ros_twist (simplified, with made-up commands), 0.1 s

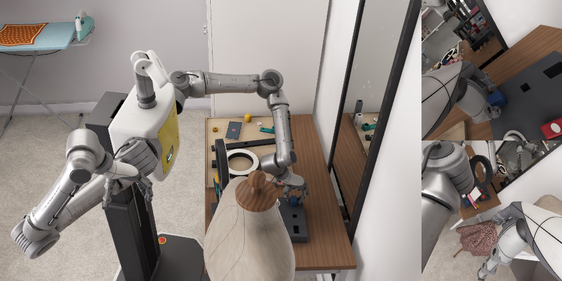R 130 -427 570, -3 -23 -97, 76 63 -17, 104, tips 9 -10 133, 25 112 135, 7 113 135, -11 113 131. L 614 111 70, 0 0 -100, -98 -20 0, 29, tips 15 -26 134, 26 -71 136, 6 -72 135, -11 -46 62. Base. Camera 588 -1190 1515, -19 73 -65, 98 22 -4

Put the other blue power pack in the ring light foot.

right_twist: {linear: {x: 0.000, y: 0.000, z: 0.000}, angular: {x: 0.00, y: 0.00, z: 0.00}}
right_gripper: {position: 0.104}
right_thumb: {thumb_x: 0.000, thumb_y: 0.000, thumb_z: 0.000}
right_index: {index_x: 0.000, index_y: 0.000, index_z: 0.000}
right_middle: {middle_x: 0.000, middle_y: 0.000, middle_z: 0.000}
right_ring: {ring_x: 0.000, ring_y: 0.000, ring_z: 0.000}
left_twist: {linear: {x: 0.000, y: 0.000, z: 0.000}, angular: {x: 0.00, y: 0.00, z: 0.00}}
left_gripper: {position: 0.034}
left_thumb: {thumb_x: -0.001, thumb_y: -0.020, thumb_z: 0.000}
left_index: {index_x: 0.000, index_y: 0.000, index_z: 0.000}
left_middle: {middle_x: 0.000, middle_y: 0.000, middle_z: 0.000}
left_ring: {ring_x: 0.000, ring_y: 0.001, ring_z: 0.013}
cmd_vel: {linear: {x: 0.000, y: 0.000}, angular: {z: 0.00}}
